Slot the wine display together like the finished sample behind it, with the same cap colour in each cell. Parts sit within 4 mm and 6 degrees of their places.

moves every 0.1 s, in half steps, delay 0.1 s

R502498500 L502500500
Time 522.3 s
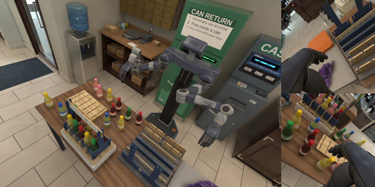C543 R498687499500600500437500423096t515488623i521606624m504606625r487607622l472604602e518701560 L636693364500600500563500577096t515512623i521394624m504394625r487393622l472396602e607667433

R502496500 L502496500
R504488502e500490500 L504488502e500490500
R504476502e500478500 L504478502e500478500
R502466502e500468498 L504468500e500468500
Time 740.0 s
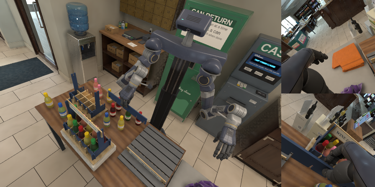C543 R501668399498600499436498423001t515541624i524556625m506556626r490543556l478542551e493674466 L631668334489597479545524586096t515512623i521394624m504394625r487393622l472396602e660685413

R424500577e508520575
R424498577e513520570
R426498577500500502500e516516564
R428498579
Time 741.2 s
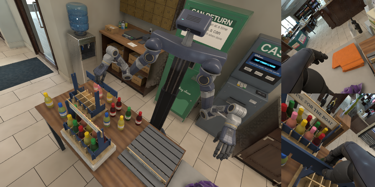C543 R450668450497600498436497423001t515540625i524555625m506556626r490543556l478542551e499679503 L631668334489597479545524586096t515512623i521394624m504394625r487393622l472396602e660685413

R430510577500500502500e495488528
R434524576
R439542570
R448564559
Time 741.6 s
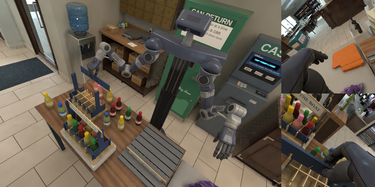C543 R434671467497600498436497423001t515540625i524555625m506556626r490543556l478542551e498677509 L631668334489597479545524586096t515512623i521394624m504394625r487393622l472396602e660685412

R461582546500500502500
R477594532
R488600517
R495604506
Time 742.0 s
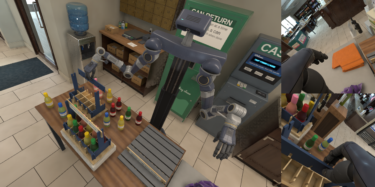C543 R424688478497600498437496423001t515540625i524555625m506556626r490543556l478542551e503681509 L631668334489597479545524586096t515512623i521394624m504394625r487393622l472396602e660685412

R502606502e542524486
R504594500
R502574500500500502500
R502548500
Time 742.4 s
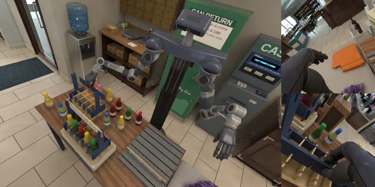C543 R424711479497600498437496423001t515540625i524555625m506556626r490543556l478542551e512686505 L631668334489597479545524586096t515512623i521394624m504394625r487393622l472396602e660685412

R502520502
hold
hold
hold
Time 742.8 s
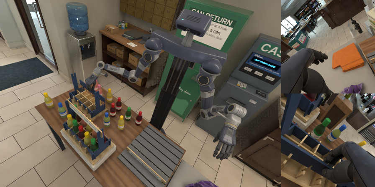C543 R424718479496600498437496423001t515540625i524555625m506556626r490543556l478542551e514687504 L631668334489597479545524586096t515512623i521394624m504394625r487393622l472396602e660685412

hold
R504496500
hold
R504498500
hold
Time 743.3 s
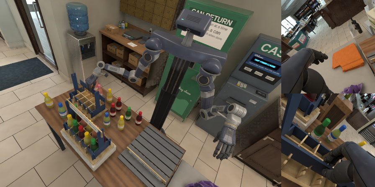C543 R424718479496600498437496423001t515540625i524555625m506556626r490543556l478542551e514687504 L631668334489597479545524586096t515512623i521394624m504394625r487393622l472396602e660685412

hold
hold
R502512502498502500500
R502526504498504498500
R502528502
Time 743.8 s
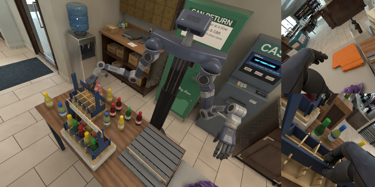C543 R424719479496600497436495423001t515540625i524555625m506556626r490543556l478542551e514687504 L631668334489597479545524586096t515512623i521394624m504394625r487393622l472396602e660685412

R502524502t503522491
R502520502
R502518502
R502518502
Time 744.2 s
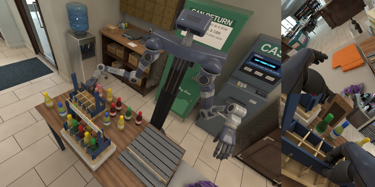C543 R424725479497600497435496424001t515540625i524555625m506556626r490543556l478542551e515688503 L631668334489597479545524586096t515512623i521394624m504394625r487393622l472396602e660685412

R502518500
R502510500
hold
hold
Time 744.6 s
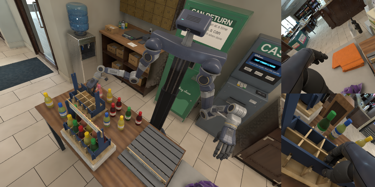C543 R424729479497600497435496424001t515540625i524555625m506556626r490543556l478542551e516688502 L631668334489597479545524586096t515512623i521394624m504394625r487393622l472396602e660685412

hold
hold
R502506502
R502514502
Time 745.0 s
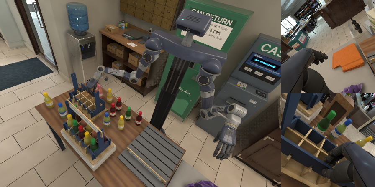C543 R424729479497600497435496424001t515540625i524555625m506556626r490543556l478542551e516688502 L631668334489597479545524586096t515512623i521394624m504394625r487393622l472396602e660685412

R502522502
R502526502
R502528502
R502528500
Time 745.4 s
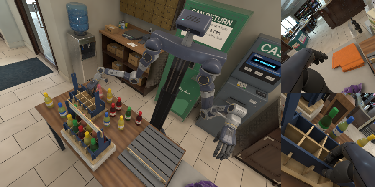C543 R424733479497600497435496424001t515540625i524556625m506556626r490543556l478542551e516688502 L631668334489597479545524586096t515512623i521394624m504394625r487393622l472396602e660685412

R502526500
R502518502
R502508502
hold
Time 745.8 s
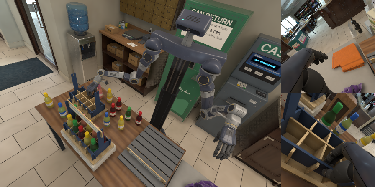C543 R424739479497600497435496424001t515540625i524556625m506556626r490543556l478542551e517689501 L631668334489597479545524586096t515512623i521394624m504394625r487393622l472396602e660685412

hold
R502500502t502516494i497492497m499491496
R502500502500502500500t501506498i499497499m500497499
Rt500499500i500501500m500501500
R502496502500500500500t500498500i501502500m500502500
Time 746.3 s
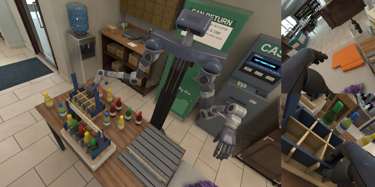C543 R424739479497600497435496424001t515540625i524556625m506556626r490543556l478542551e517689501 L631668334489597479545524586096t515512623i521394624m504394625r487393622l472396602e660685412

R502480502t500497500i501503500m500503500
R502458500t500496500i500504500m500504500
R507434493t500488499i500511499m500511499r500498504l500498504
R514418481500498500500t500483500i499516500m500515500r500499504l500499503e499498508
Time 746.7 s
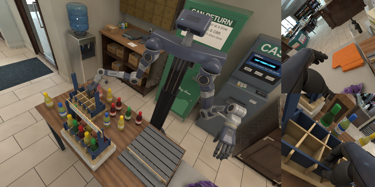C543 R424737479497600497435496424006t515537625i525559626m506559626r490543556l478542551e517689501 L631668334489597479545524586096t515512623i521394624m504394625r487393622l472396602e660685412

R520414464500496500500i499512500m500512499r500498507l501498506
R525416450500496500500m500506500
R528420445500496498500r500500504l500500503
R523428450500496498500r500500502l500500502
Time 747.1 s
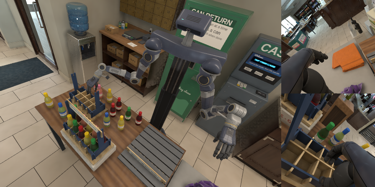C543 R428717471496600498436496423038t514521625i524573625m507574625r490541562l479540556e517689501 L631668334489597479545524586096t515512623i521394624m504394625r487393622l472396602e660685412

R518444464500496498500t501500499r500500502l500500502
R514462477
R507480491r500500502
R502494498
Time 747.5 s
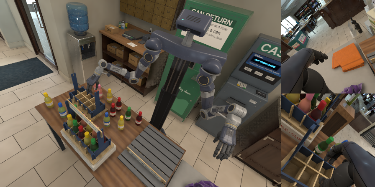C543 R433704463497600498438497421039t515520624i524574625m507574625r490541565l478540559e514688501 L631668334489597479545524586096t515512623i521394624m504394625r487393622l472396602e660685412

Rl501499501
hold
hold
hold
B498498499
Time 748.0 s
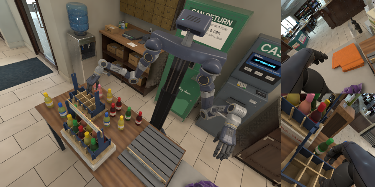C543 R433704462498600498438497421039t515520624i524574625m507574625r490541566l479539560e514688501 L631668334489597479545524586096t515512623i521394624m504394625r487393622l472396602e660685412

B492491495
B483483490
B474475486
B466467482
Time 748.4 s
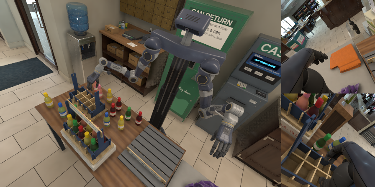C543 R431703471497600499437497423039t515520624i524574625m507574625r490541566l479539560e513688507 L627669338488597480547524585096t515512623i521394624m504394625r487393622l472396602e657685417

B461461479
B457459477
B456458476
B456458476
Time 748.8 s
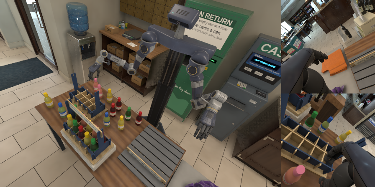C543 R425704508498600498432497427039t515520624i524574625m507574625r490541566l479539560e510688535 L611668363487597480552524582096t515512623i521394624m504394625r487393622l472396602e648685436

B459460477
B463464480
B470470483
B477477487
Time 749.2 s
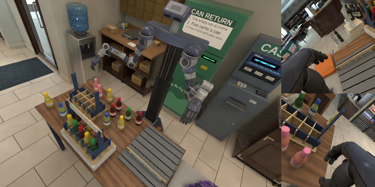C543 R421704544497600498427497432039t515520624i524574625m507574625r490541566l479539560e508688566 L597668386486597480558524578096t515512623i521394624m504394625r487393622l472396602e639685457

B485486492
hold
hold
hold
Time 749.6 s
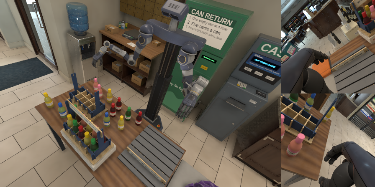C543 R421703554497600498426496433039t515520624i524574625m507574625r490541566l479539560e508688577 L594667394485597480559524577096t515512623i521394624m504394625r487393622l472396602e636685465

hold
hold
hold
hold
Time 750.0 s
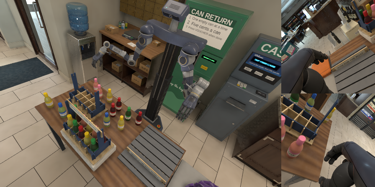C543 R421703553497600498426497433039t515520624i524574625m507574625r490541566l479539560e508688577 L594668392485597481559524577096t515512623i521394624m504394625r487393622l472396602e636685465

hold
hold
R506500483
R512504465500498500500
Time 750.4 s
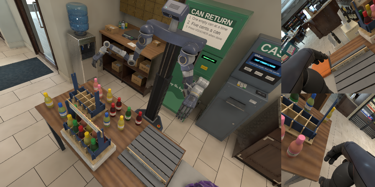C543 R421704553497600498426497433039t515520624i524574625m507574625r490541566l479539560e508688577 L594668393485597481559524577096t515512623i521394624m504394625r487393622l472396602e636685465

R517506448500494500500
R519508430500494500500
R523510418502494498500
R525512412502492498500
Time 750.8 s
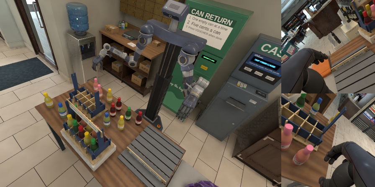C543 R425705539498600499428497431039t515520624i524574625m507574625r490541566l479539560e509689574 L594668392485597481559524577096t515512623i521394624m504394625r487393622l472396602e636685465

R526510408500492500500
R526510408500494500500
R525510410500494498500
R523510412500492498500
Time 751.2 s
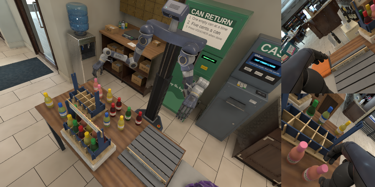C543 R429708521499600500431499427039t515520624i524574625m507574625r490541566l479539560e510690569 L594668392485597481559524577096t515512623i521394624m504394625r487393622l472396602e636685465

R520510420500492500500e481496492
R519510430500494500500e483494494
R516506445500496500500
R512504465
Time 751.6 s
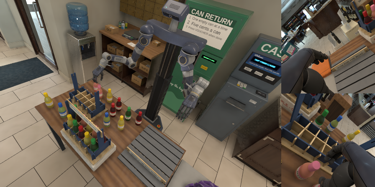C543 R434710503500600500436500424039t515520624i524574625m507574625r490541566l479539560e506689567 L594668392485597481559524577096t515512623i521394624m504394625r487393622l472396602e636685465

R506500484
R502498496
hold
hold
hold
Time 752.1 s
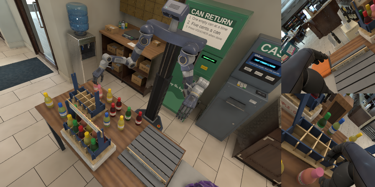C543 R436711497500600500436500423039t515520624i524574625m507574625r490541566l479539560e504689566 L594668392485597481559524577096t515512623i521394624m504394625r487393622l472396602e636685465

R502500502
R502500504
R500500504
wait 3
R502514502498498500500
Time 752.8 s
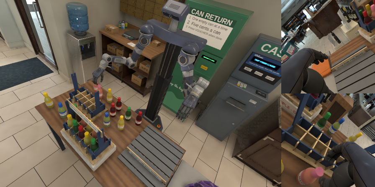C543 R435711498500600500436500423039t515520624i524574625m507574625r490541566l479539560e505689566 L594668392485597481559524577096t515512623i521394624m504394625r487393622l472396602e636685465

R502528502
R502536502
R500538502
R500534502
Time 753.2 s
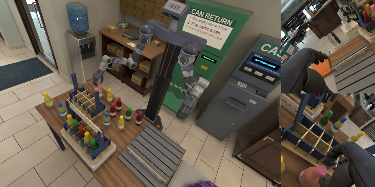C543 R435716498500600500437500422039t515520624i524574625m507574625r490541566l479539560e507690566 L594668392485597481559524577096t515512623i521394624m504394625r487393622l472396602e636685465

R502526502
R502514502
R502504500
hold
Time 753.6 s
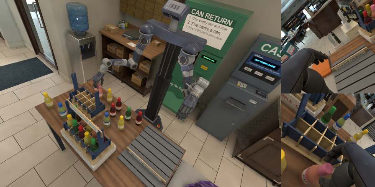C543 R435722498500600500437500422039t515520624i524574625m507574625r490541566l479539560e509690565 L594668392485597481559524577096t515512623i521394624m504394625r487393622l472396602e636685465

hold
Rt500503500i500496500m500495500
Rt500504500i500495500
Ri500495500m500495500
